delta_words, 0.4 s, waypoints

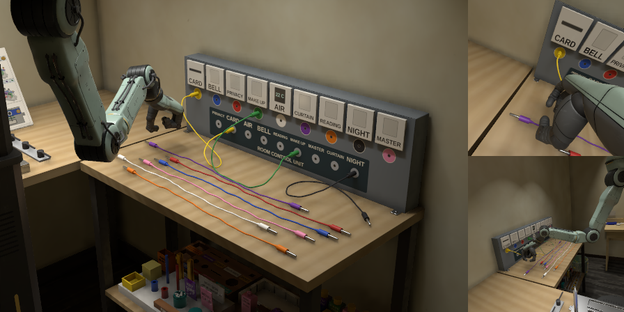R -241 752 1973, -19 96 18, 76 3 65, 12, tips 22 34 129, 24 79 130, 7 52 89, -13 48 80. Camera 1620, 0 39 92, 100 0 0

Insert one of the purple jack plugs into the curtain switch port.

R left 2 down 20 near 4 tipaway 2 ccw 5 tipright 1 open 1t500500500i500500500m500500500r500500500
